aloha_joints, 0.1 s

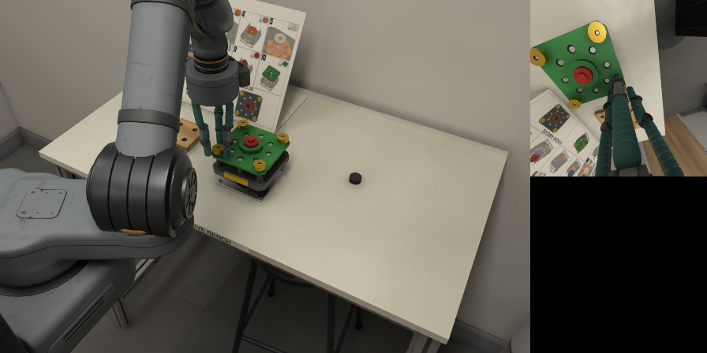R joints 60 -83 42 98 -12 46 78, 502 21 107, 0 0 -100, -92 -40 0, 31. Torso joints 843. Base. Camera -147 -461 781, 63 36 -69, 49 -87 0
[1.042, -1.447, 0.737, 1.712, -0.207, 0.804, 1.354, 0.24, 0.843, 0.000, 0.000, 0.000]

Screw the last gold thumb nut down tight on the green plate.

[1.041, -1.446, 0.737, 1.712, -0.208, 0.805, 0.847, 0.24, 0.843, 0.000, 0.000, 0.000]
